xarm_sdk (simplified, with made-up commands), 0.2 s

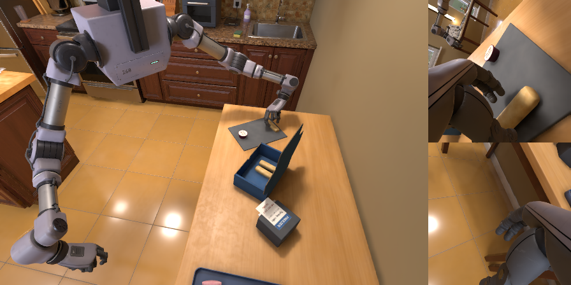R 439 -502 12, 3 -23 -97, 32 92 -21, 70, tips 15 4 124, 24 89 125, 5 89 125, -11 40 66, -27 38 59. L 385 569 45, 35 -15 -93, 26 96 -5, 52, tips 15 -13 124, 24 -82 126, 5 -79 126, -11 -40 66, -27 -37 59. Base. Camera 910 -321 858, -54 46 -71, 65 76 0
right.set_servo_cartesian([438.7, -501.7, 12.4, -168.1, 5.6, 162.0])
right.set_gripper_position(620)
right.move_thumb(15.0, 4.0, 124.3)
right.move_index(24.4, 89.2, 125.3)
right.move_middle(5.0, 88.9, 125.3)
right.move_ring(-11.3, 39.7, 65.8)
right.move_little(-27.1, 37.8, 59.1)
left.set_servo_cartesian([385.1, 569.3, 44.5, -176.6, 21.8, 166.3])
left.set_gripper_position(462)
left.move_thumb(15.0, -13.2, 124.5)
left.move_index(23.6, -81.8, 125.9)
left.move_middle(5.0, -79.0, 125.7)
left.move_ring(-11.3, -40.4, 66.2)
left.move_little(-27.0, -37.4, 59.4)
base.move(0.0, 0.0, 0.0)

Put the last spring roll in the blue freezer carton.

right.set_servo_cartesian([438.4, -501.4, 12.2, -168.2, 5.5, 162.0])
right.move_thumb(14.9, 3.8, 124.4)
right.move_index(24.4, 89.4, 125.3)
right.move_middle(5.0, 89.1, 125.3)
right.move_ring(-11.4, 39.8, 65.7)
right.move_little(-27.3, 37.5, 58.5)
left.set_servo_cartesian([388.4, 568.0, 26.5, -176.9, 21.6, 166.2])
left.set_gripper_position(389)
left.move_thumb(15.0, -17.2, 124.5)
left.move_index(23.7, -78.6, 125.9)
left.move_middle(5.0, -73.0, 125.7)
left.move_ring(-11.4, -40.6, 65.8)
left.move_little(-27.3, -37.5, 59.0)
base.move(-0.1, 0.2, 0.0)
